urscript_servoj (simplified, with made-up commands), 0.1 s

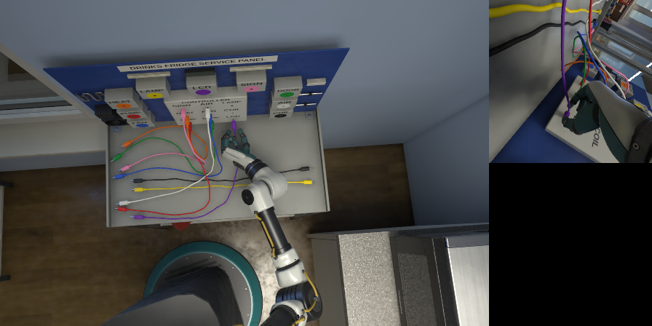R joints -3 33 100 69 -28 -123, 536 -357 84, 92 -27 -29, 25 96 -12, 10, tips 15 29 125, 15 65 125, 6 43 74, -10 40 66, -22 40 59. Torso joints 440. Base. Camera 236 -290 1270, 17 -6 -98, -32 -95 0
servoj([-0.0568, 0.5795, 1.7407, 1.2076, -0.4896, -2.1548])
rq_move(230)
set_thumb([0.015, 0.029, 0.125])
set_index([0.015, 0.065, 0.125])
set_middle([0.006, 0.043, 0.074])
set_ring([-0.010, 0.040, 0.066])
set_little([-0.022, 0.040, 0.059])
set_torso([0.440])
set_base([0.000, 0.000, 0.0000])

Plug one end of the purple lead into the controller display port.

servoj([-0.0564, 0.5809, 1.7387, 1.2114, -0.4893, -2.1579])
rq_move(252)
set_thumb([0.015, 0.035, 0.125])
set_index([0.015, 0.060, 0.125])
set_little([-0.021, 0.040, 0.058])
set_base([0.000, 0.000, -0.0004])
